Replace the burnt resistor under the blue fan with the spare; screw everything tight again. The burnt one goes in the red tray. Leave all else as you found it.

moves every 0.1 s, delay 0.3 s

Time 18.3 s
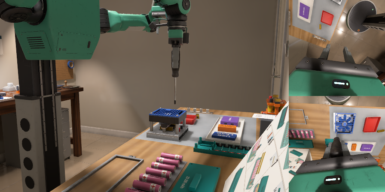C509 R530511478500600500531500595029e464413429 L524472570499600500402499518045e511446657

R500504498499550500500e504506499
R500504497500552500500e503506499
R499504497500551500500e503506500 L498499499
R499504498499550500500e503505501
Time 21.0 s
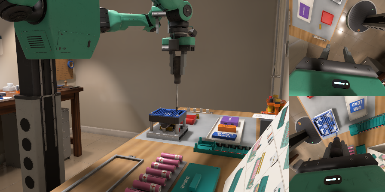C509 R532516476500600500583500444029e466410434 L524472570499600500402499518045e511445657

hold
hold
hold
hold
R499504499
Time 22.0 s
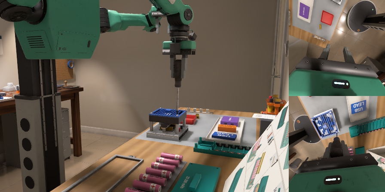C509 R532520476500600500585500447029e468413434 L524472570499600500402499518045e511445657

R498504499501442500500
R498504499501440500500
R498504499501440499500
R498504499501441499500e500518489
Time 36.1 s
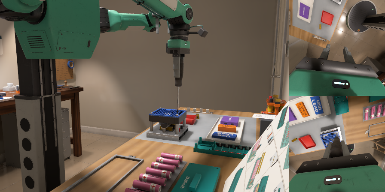C509 R532519476500600499443500418029e465439417 L524472570499600500402500518045e511445657

R498499499500558500500e502492505
R498499499500559500500
R498499500499559500500
R498498500499558500500
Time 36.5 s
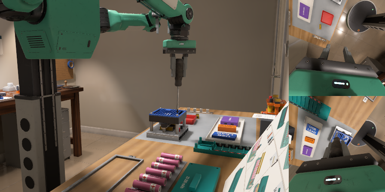C509 R532519476500600500400500491029e465436418 L524472570499600500402499518045e511445657

R498499500499559500500e502490507
R498499500500559500500
R498499499500558500500
R498499499500558500500e502489508
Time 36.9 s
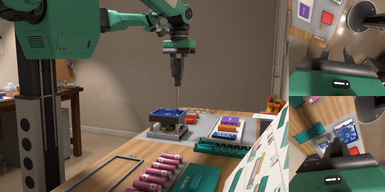C509 R532519476500600500439500579029e466430420 L524472570499600500402499518045e511445657

R498499500499558501500
R499498500499558501500
R499499500499559500500
R499499500499559500500
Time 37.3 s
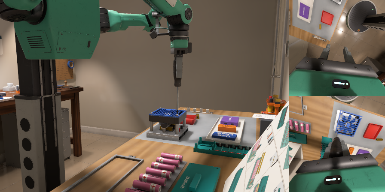C509 R532519476500600500511500599029e466426422 L524472570499600500402499518045e511445657

R498499499500559500500e503486513
R498498499500558500500
R498498500499554500500
R499499500499534501500
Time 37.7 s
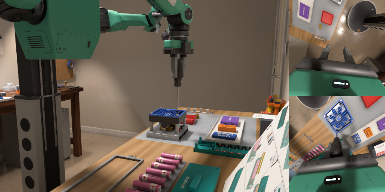C509 R532519476500600500590500545029e467419427 L524472570499600500402499518045e511445657

R499499499500513500500
hold
R498499499
hold
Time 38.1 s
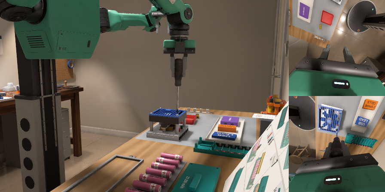C509 R532519477500600500600500494029e467415431 L524472570499600500402499518045e511445657

R499502500
R499505501500496500500e503515494
R498505500500475500500e502523487
R499503499501453499500
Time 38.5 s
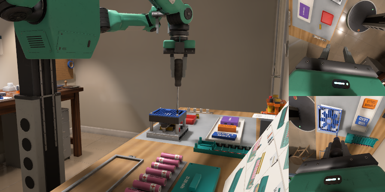C509 R532519476500600500600500493029e467415431 L524472570499600500402499518045e511445657

R498502499502444499500
R498502499501441499500
R499501499501441499500
R499501499501441499500
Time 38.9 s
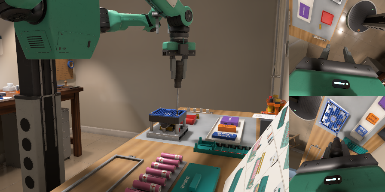C509 R532521477500600500592501539029e467421427 L524472570499600500402499518045e511445657

R499501499501441499500e500515493
R499501499501441499500
R499501499501441499500e500512495
R499501499502441499500
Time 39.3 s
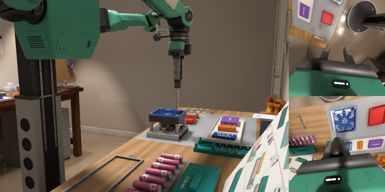C509 R532521476499600500528501596029e466428422 L524472570499600500402499518045e511445657

R499501500502441499500
R499501500501441499500e500510497
R499501500501441499500
R499501500501441499500
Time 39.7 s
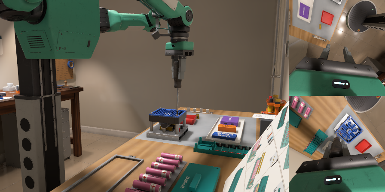C509 R532521476499600500444500583029e466432420 L524472570499600500402499518045e511445657

R499501500502440499500
R499501500502441499500e500511497
R499501500502441499500
R499501500501441499500
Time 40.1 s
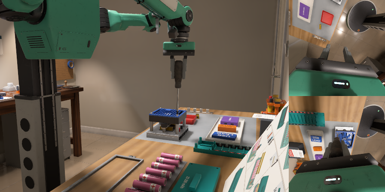C509 R532521476499600499400499509029e466436418 L524472570499600500402499518045e511445657

R499501501501441499500e501507500
R499501501501441499500
R499501501501441499500
R499500500501445500500
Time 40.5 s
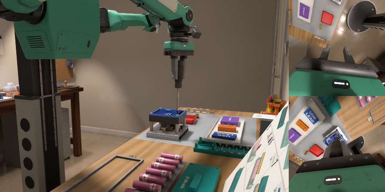C509 R532521476500600499439499421029e466440417 L524472570499600500402499518045e511445657

R499496500501465500500
R499492500501491499500
R498493500500522499500e500493501
R498496499500547500500e501491503
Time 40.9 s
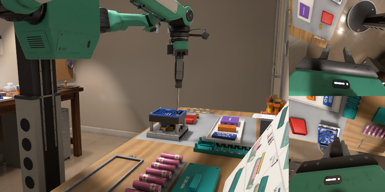C509 R532521476499600499504499400029e466442417 L524472570499600500402499518045e511445657

R498498499500557501500
R498499500500558501500
R499499499499558500500
R498499499499558500500
